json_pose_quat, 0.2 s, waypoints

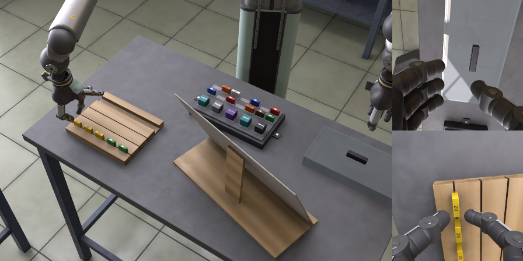R 543 -594 938, -7 2 -100, -88 46 7, 15, tips 0 -17 145, 23 100 131, 0 15 146, -23 102 129. L 587 277 1056, -6 3 -100, 89 -45 -7, 29, tips 0 24 145, 23 -23 147, 0 -23 147, -23 -23 147. Base. Camera 1553 -99 2075, -65 -8 -76, -11 99 -1
{"right": {"position": [0.543, -0.594, 0.938], "rotation": [0.024, 0.518, -0.854, -0.027], "gripper": 0.015, "thumb": [0.000, -0.017, 0.145], "index": [0.023, 0.100, 0.131], "middle": [0.000, 0.015, 0.146], "ring": [-0.023, 0.102, 0.129]}, "left": {"position": [0.587, 0.277, 1.056], "rotation": [0.031, -0.851, -0.523, 0.018], "gripper": 0.029, "thumb": [0.000, 0.024, 0.145], "index": [0.023, -0.023, 0.147], "middle": [0.000, -0.023, 0.147], "ring": [-0.023, -0.023, 0.147]}, "base": [0.000, 0.000, 0.000]}

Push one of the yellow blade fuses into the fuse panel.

{"right": {"position": [0.544, -0.593, 0.925], "index": [0.023, 0.104, 0.128], "ring": [-0.023, 0.102, 0.130]}, "left": {"gripper": 0.030, "thumb": [0.000, 0.025, 0.145]}}
